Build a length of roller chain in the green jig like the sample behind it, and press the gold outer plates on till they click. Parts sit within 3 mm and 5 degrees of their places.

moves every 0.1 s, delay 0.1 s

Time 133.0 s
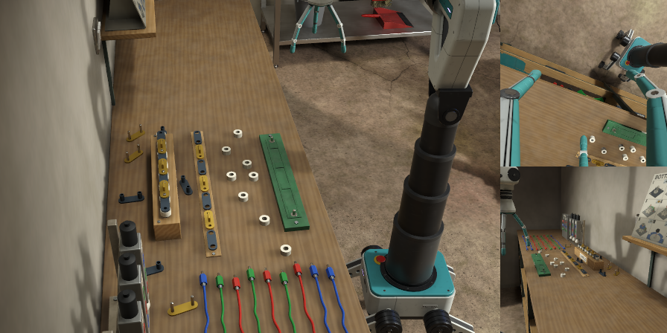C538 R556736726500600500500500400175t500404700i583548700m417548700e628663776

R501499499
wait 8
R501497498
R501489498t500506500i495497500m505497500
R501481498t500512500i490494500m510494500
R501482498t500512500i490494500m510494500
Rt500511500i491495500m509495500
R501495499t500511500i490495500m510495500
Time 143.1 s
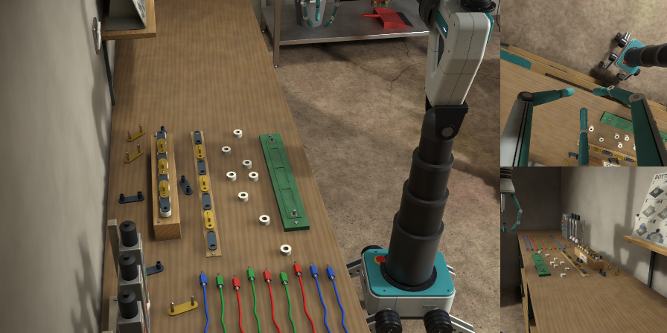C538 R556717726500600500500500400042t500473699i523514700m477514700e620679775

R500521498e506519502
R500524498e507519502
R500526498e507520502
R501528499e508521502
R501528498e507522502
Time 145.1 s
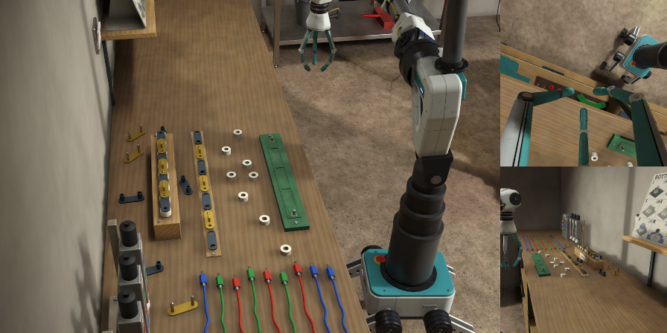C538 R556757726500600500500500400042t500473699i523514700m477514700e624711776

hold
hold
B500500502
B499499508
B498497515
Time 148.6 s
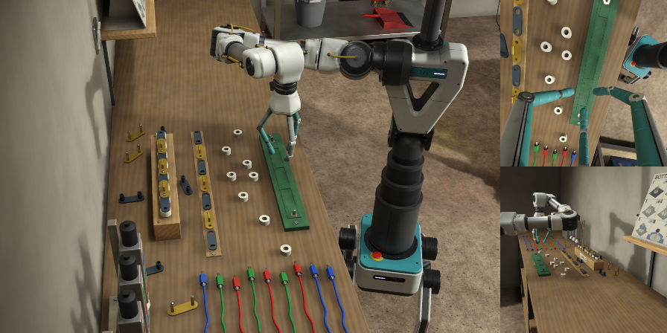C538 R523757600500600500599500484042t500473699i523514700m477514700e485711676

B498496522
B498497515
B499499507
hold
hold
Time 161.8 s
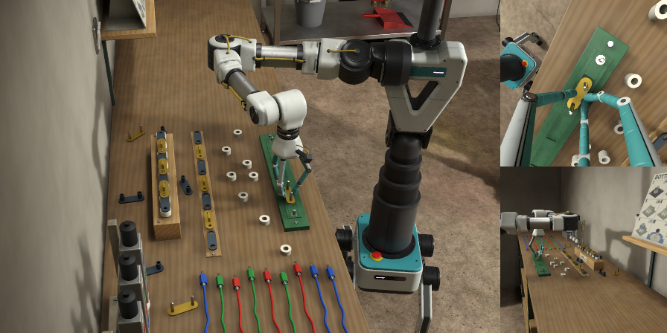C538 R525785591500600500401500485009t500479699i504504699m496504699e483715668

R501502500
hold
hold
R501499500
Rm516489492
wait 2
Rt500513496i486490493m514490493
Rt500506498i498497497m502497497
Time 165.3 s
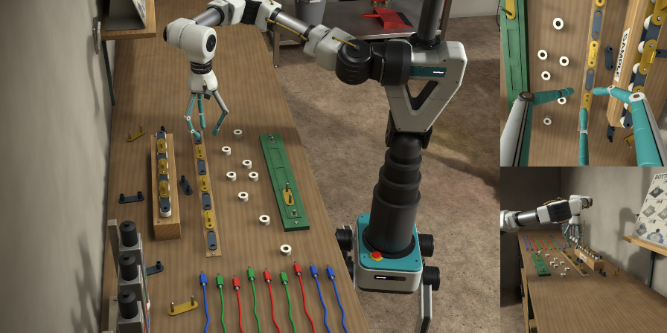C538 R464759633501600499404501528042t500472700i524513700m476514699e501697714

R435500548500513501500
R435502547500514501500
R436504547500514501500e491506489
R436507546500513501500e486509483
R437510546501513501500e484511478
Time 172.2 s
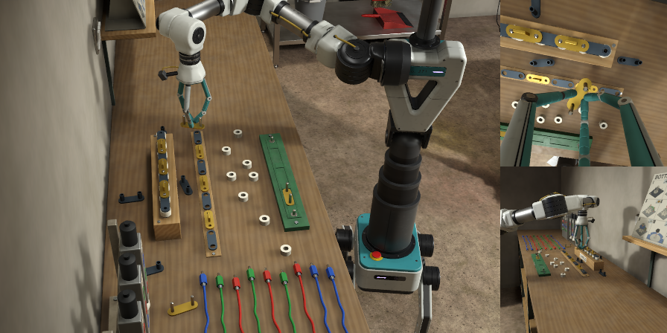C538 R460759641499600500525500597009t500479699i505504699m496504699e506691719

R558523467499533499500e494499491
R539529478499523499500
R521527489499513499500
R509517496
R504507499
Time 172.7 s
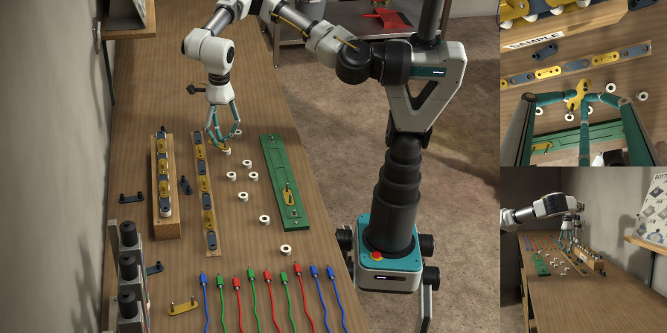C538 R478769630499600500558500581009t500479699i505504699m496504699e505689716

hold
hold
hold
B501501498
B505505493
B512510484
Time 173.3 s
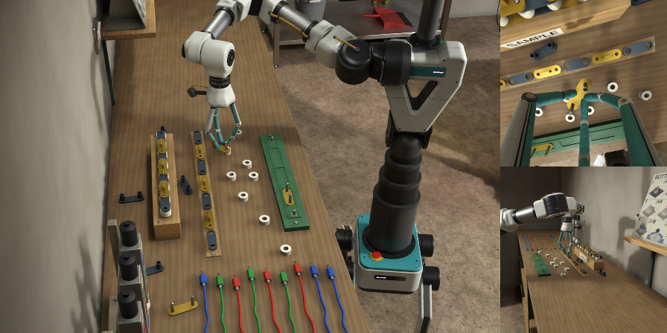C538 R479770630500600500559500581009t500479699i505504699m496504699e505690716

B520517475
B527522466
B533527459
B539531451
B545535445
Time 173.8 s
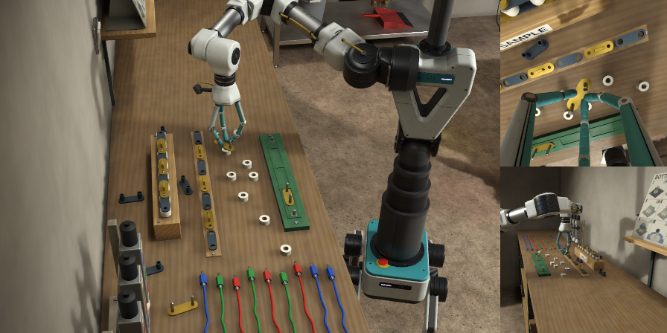C538 R483770633500600499567500575009t500479699i505504699m496504699e518690716

B549538439
B552540435
B555542432
B557543430
B558544429
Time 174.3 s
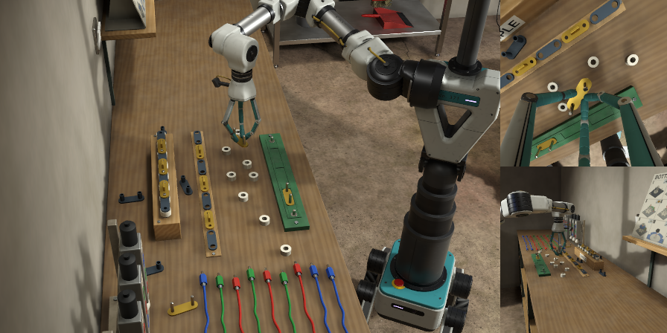C538 R495770638500600499582501558009t500479699i505504699m496504699e547690711

R500499500 B557543430
B556542431
B553541434
B550539438
B546536443
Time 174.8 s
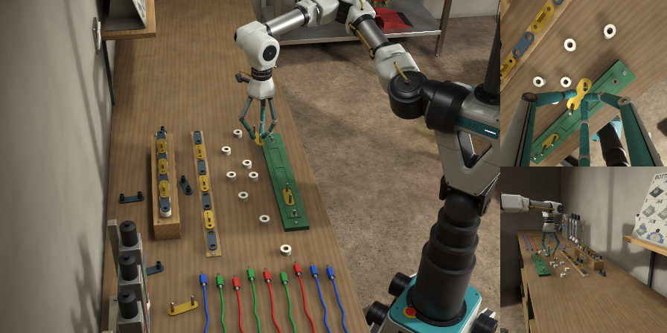C538 R508770640500600500593501538009t500479699i505504699m496504699e578690698

B541532448
B535528455
B529523463
B523518472
B516513481
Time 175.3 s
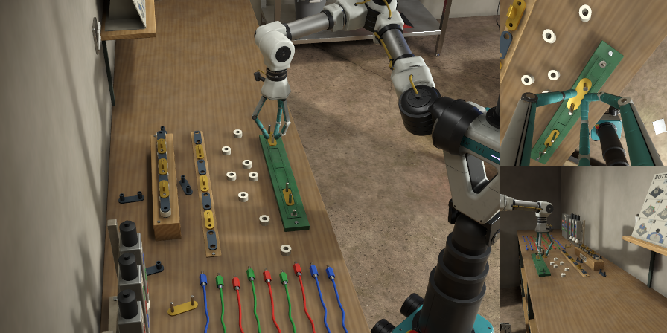C538 R519770640500600500598500518009t500479699i505504699m496504699e597690684

B508507490
hold
hold
hold
hold
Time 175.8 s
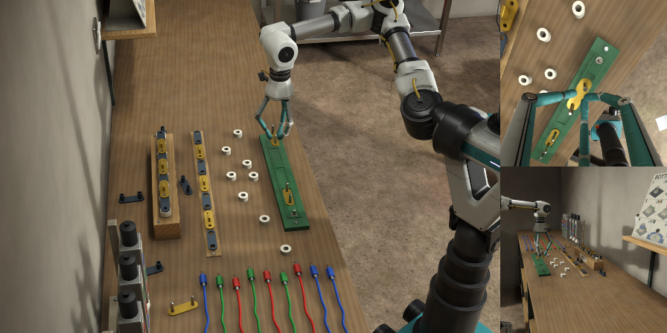C538 R521770639500600500599500514009t500479699i505504699m496504699e600690681

hold
hold
hold
hold
hold
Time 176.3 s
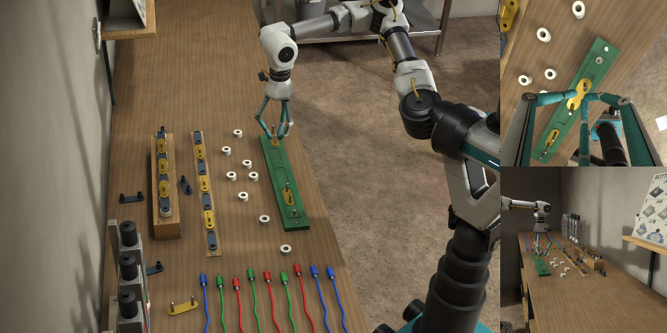C538 R521770639500600500599500514009t500479699i505504699m496504699e601690681

R505514501
R509530502
R511540503
R510539503500501500500
R507526501
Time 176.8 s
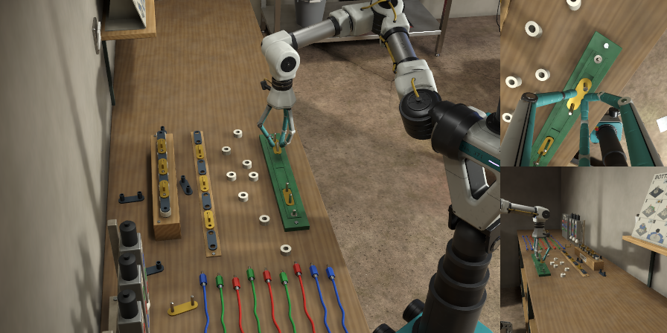C538 R523778640500600500599500514009t500479699i505504699m496504699e602691681

hold
hold
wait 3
R501499500
R499499500500499500500
R497500501500498500500
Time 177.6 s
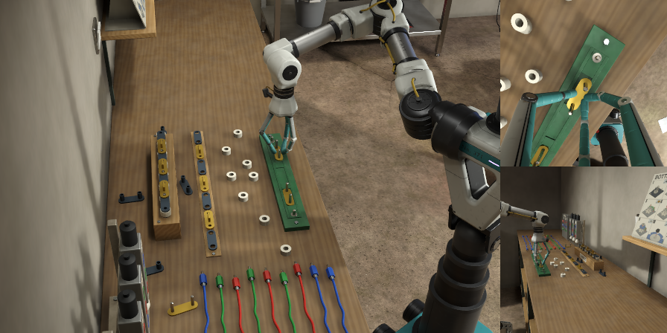C538 R524785641500600500599500514009t500479699i505504699m496504699e602691681

R497501501
R499502500
R500503500
R501503499
R500502499
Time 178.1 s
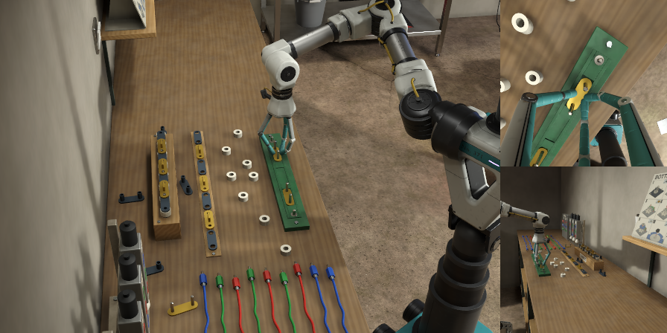C538 R523786641500600500599500515009t500479699i505504699m496504699e601692681

hold
R500499500e498505501
R501499501
hold
hold
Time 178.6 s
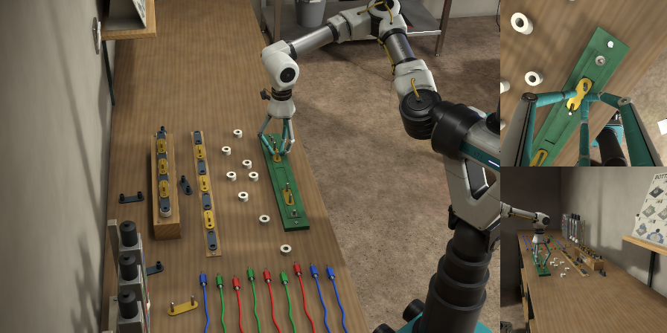C538 R523787641500600500599500515009t500479699i504504699m496504699e600692681

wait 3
Rt500512496i488491494m512491494
Rt500505499i501499498m499498498
Rt500497500i514506500m485506500
Rt500494501i519509501m480509501
Rt500492501i518509502m481510502
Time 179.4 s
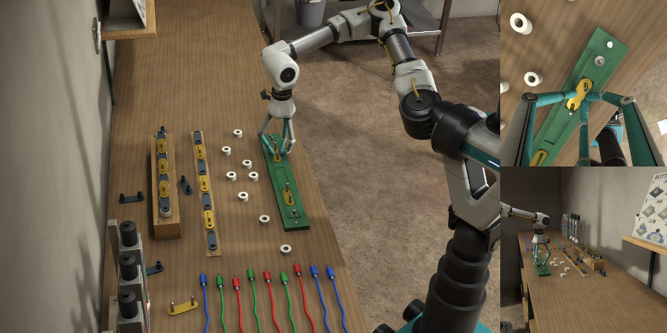C538 R523787641500600500599500515019t500479699i511507698m489507698e601693681

hold
Rt500496500m496502500
Rt500497500i500500501m501500500
R501497500i499500500
R501493499
R501483499
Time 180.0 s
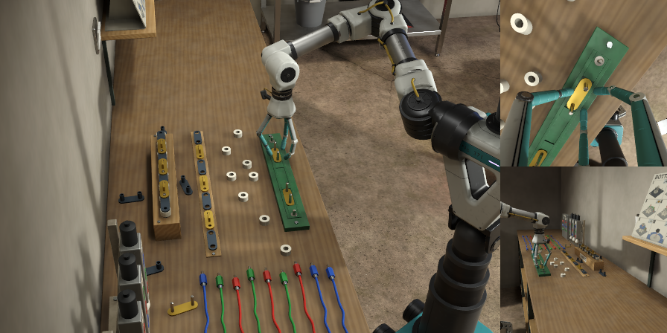C538 R523787641500600500599500515044t500471699i524514700m476514700e601693681

R501470499t500502500
R498461492500499500500
R493460479500498500500e486498498
R485468460500497500500e467503496
R478481443500496500500e448510492
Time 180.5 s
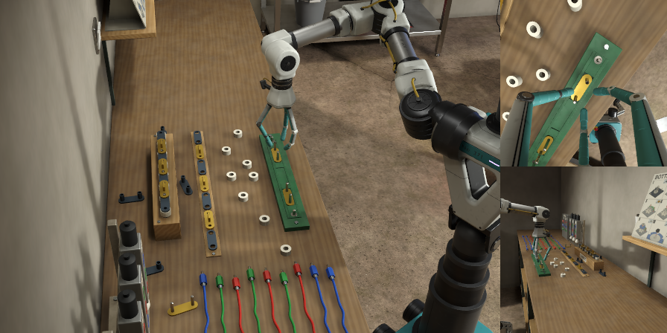C538 R523777640500600500599500516042t500472699i523514700m476514700e601690681

R474492432501496500500e433516487
R472497426500495500500
R471499425500495500500
R472499425500495500500
R472499425500495500500
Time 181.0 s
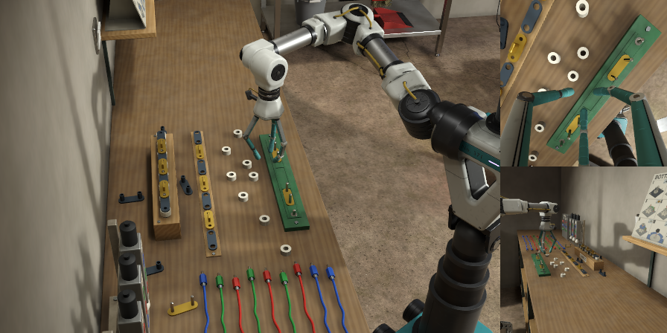C538 R511771613500600500597500522042t500472699i523514700m476514700e575697675

R472499424500495501500
R472499425499495501500
R472499425499495501500e434561438
R472499425500495500500e440551430
R473499424500495500500e448533428
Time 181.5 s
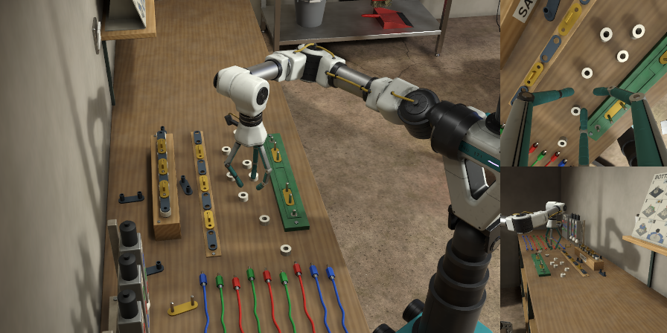C538 R499771582500600500596500529042t500472699i523514699m476514700e543721656

R473499424500495500500e456513430
R473498424500495501500e463494434
R472497425500495502500e468486434
R472498425500495502500e473482434
R472498426500495501500e478485431
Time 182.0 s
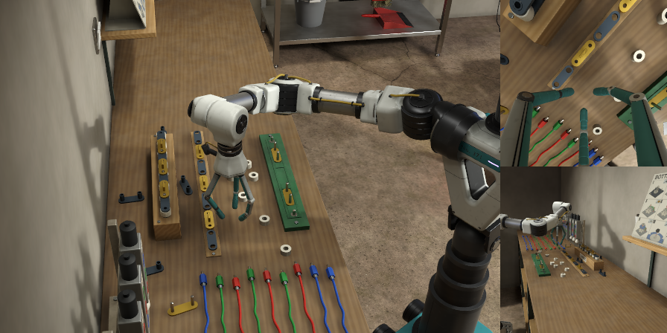C538 R488772554501600500594499535042t500472699i523514699m476514700e524727626

R472498427500495501500e482487427
R472498426500495501500
R472499426499495502500
R473506428499496502500
R475516432499496502500
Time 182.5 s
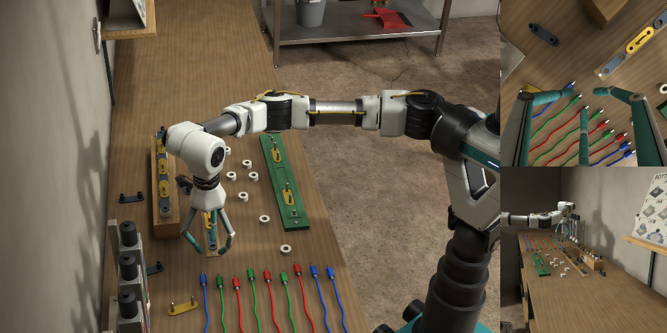C538 R475772520501600501591498542042t500472699i523514699m476514700e517721594

R479525442500496501500
R483526454
R489520470499498501500
R495511485
hold
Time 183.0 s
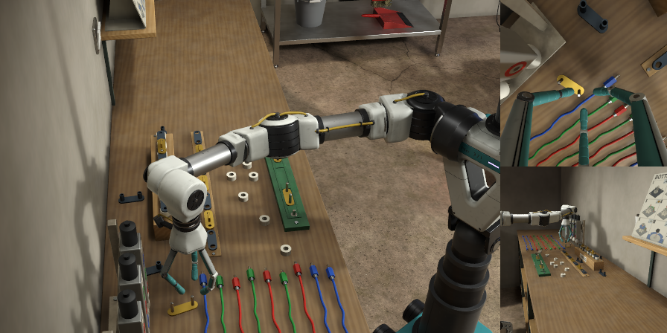C538 R466779497501600501588498547042t500472699i523514699m476514700e519720566

hold
hold
hold
R503508500t500505500i495497500m505497500
R503517500500499501500t500511500i490494500m510494500
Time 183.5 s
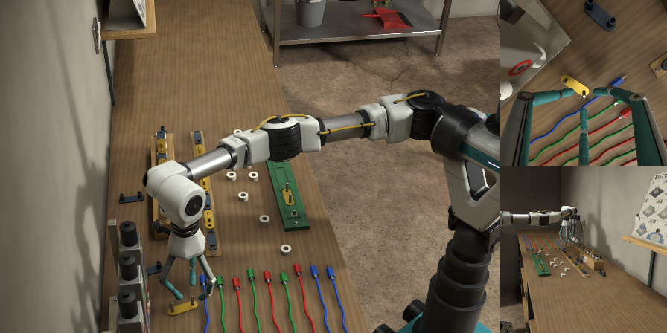C538 R465781495500600500588500547042t500472699i523514699m476514700e520720565

R503521500t500507500i495497500m505496500
R503519500t500505499i494496498m506496498
R502513500t500501500i498499500m502499500
R502509500t500502499i497498499m503498499
Rt500506499i492495498m508495498
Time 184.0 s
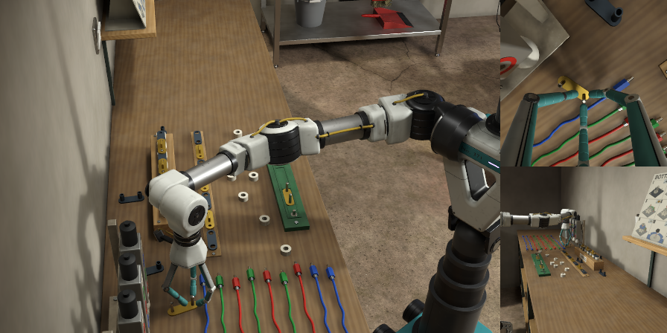C538 R465789495499600500588500548021t500482699i514508698m485508699e520724566

Rt500501501i500500501m501500501
Rt500501500i499499500m501499500
Rt500506498i493496498m507496498
Rt500500501i501501500m498501500
Rt500498501i503502501m497502501
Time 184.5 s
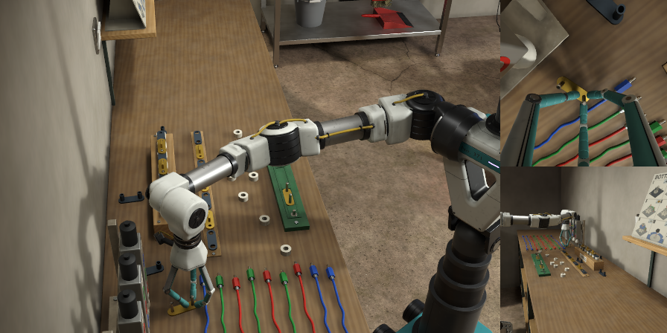C538 R465790495499600500588500548012t500486698i510506698m490506698e520725567

Rt500500502i504503502m496503502
Rt500505500i502501501m498501501
Rt500505500
Rt500505500i501500500
Rt500505500
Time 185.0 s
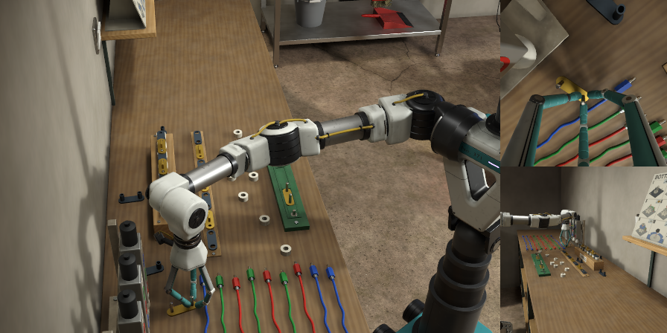C538 R465790495499600500588500548013t500490700i512507699m487507699e520725567

Rt500505500
Rt500502500m501500500
Rt500504498i494496498m506497498
Rt500506497i490494497m510494497
Rm509495497
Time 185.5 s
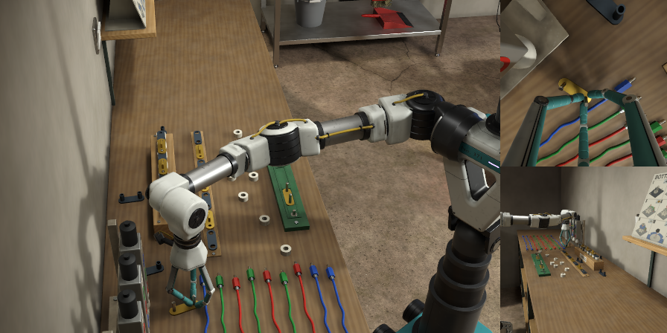C538 R465790495499600500588500548010t500495700i513507699m488507699e520725567

Rt500504499
Rt500503499i495498498
hold
Rt500499502i499500502m501500502
hold
Ri498499501m502499501
Ri495497500m505497500
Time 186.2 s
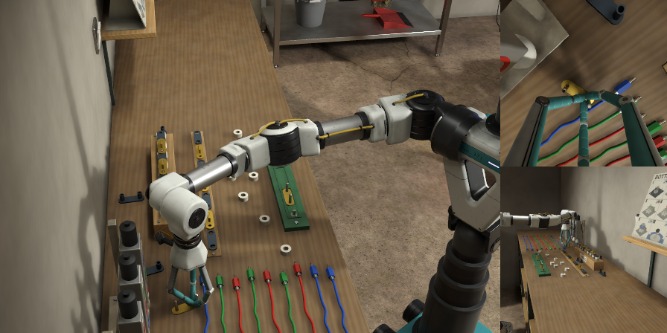C538 R465790495499600500588500548002t500497700i508504700m492504700e520725567

Ri494497499m506497499
Rt500503499i496499499m504498499
Rt500506498i493497497m507496497
hold
Rt500505498m507496497
hold
R502498500t500498499i499500498m501500498
R502497500t500485500i510506499m490506499
R502495500t500477500i516510500m483510500
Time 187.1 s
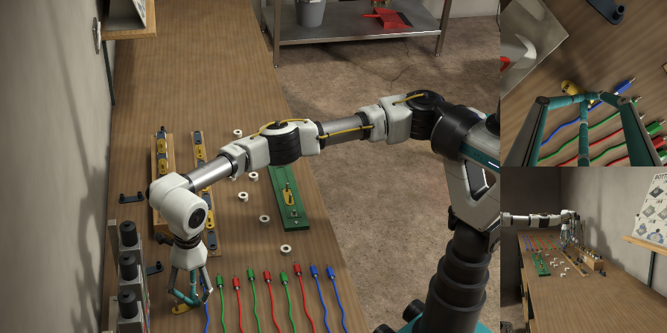C538 R465790495499600500588500548001t500496699i507504699m493504700e520725567

R502493500t500480500i516509500m484509500
R502489500
R502485500t500496500
R503476501500495500500t500499500i501501500
R506468501500488500500
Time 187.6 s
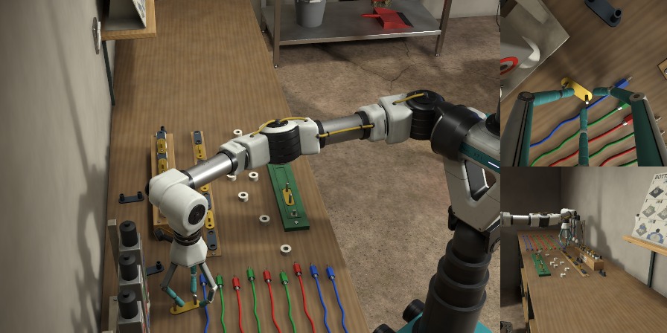C538 R465787495499600500588500548041t500473700i524513699m477513699e520723566

R510471502500474500500
R514481502500460500500
R512491502500449500500
R508496502500444500500
R502498501500443500500
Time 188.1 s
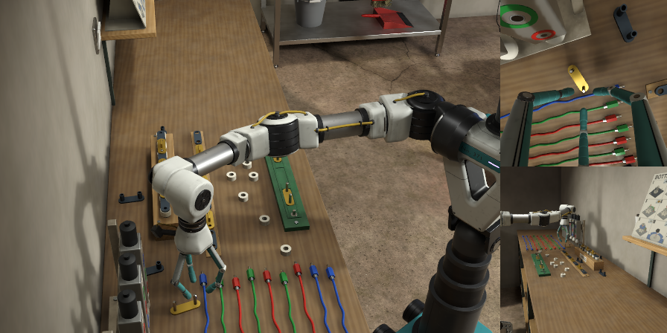C538 R469778496499600500556500583042t500473700i523514699m477513699e519720569

R495499500500444500500
R487501499500445500500
R483503498500448500500
R483505498500457500500
R486505499500467500500
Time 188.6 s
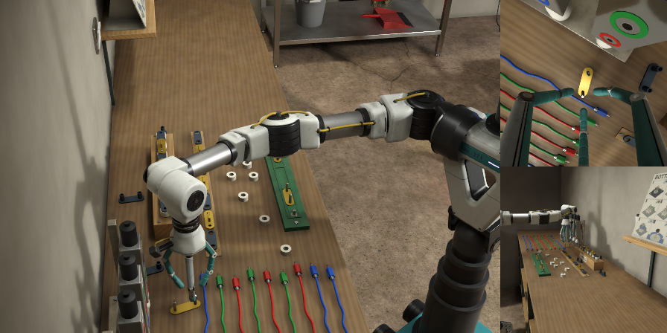C538 R465779495500600500488500599042t500473700i523514699m477513699e519718567

R492503499500480501500
R497501500
hold
hold
R502499500500500500500
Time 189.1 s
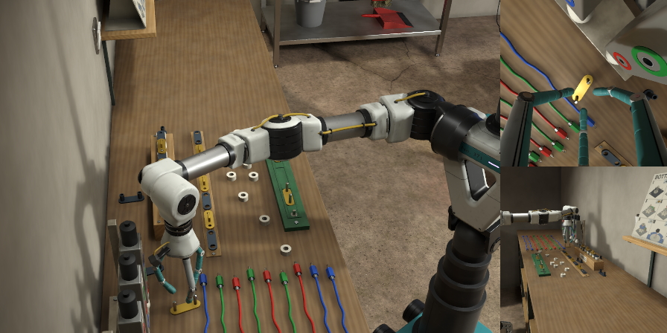C538 R461781495500600500459500591042t500473700i523514699m477513699e520718563

hold
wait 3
Rt500502500i499499500m501499500
R501500500500501500500t500504499i496497499m504498499
R500502499500502500500t500502500i499499500m501499500
R499504499t500503499i497498499m504498499
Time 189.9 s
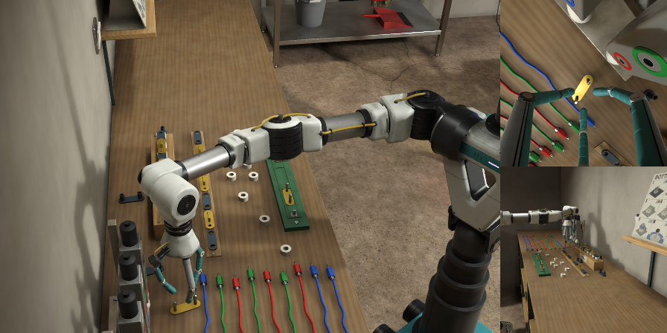C538 R461781495500600500459500591039t500474699i522513699m478513699e520718562

R500506499500502500500t500499501i501501501m499501501
R501506500
R502506501
R502506501
R502506501
